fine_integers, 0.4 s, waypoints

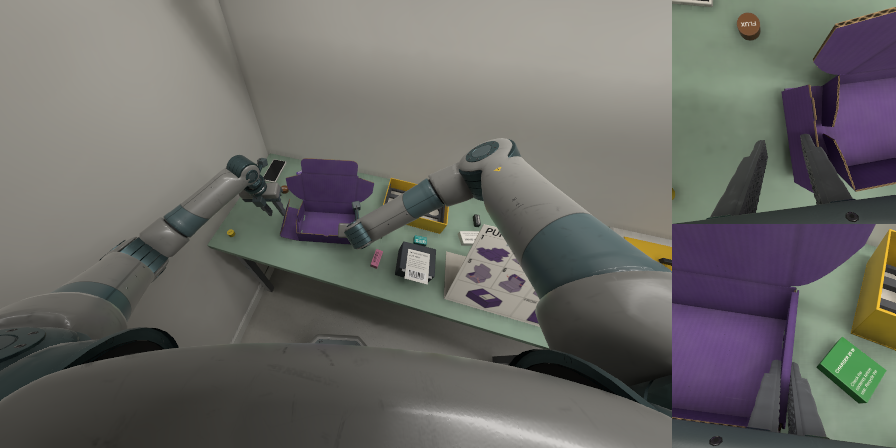R 597 -52 40, 57 -2 -82, -3 -100 0, 9. L 625 261 93, 14 -12 -98, -2 -99 12, 43. Base. Head 3 57. Camera 127 5 807, 54 3 -84, 5 -100 0
59681,-5193,4018,29859,-435,9386,879,62506,26136,9269,30122,-244,2177,4269,0,0,0,491,9989

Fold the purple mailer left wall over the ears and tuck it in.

59591,-5102,4098,29862,-467,9402,0,61850,19959,10701,27554,580,5554,7439,-3,11,4,497,9988
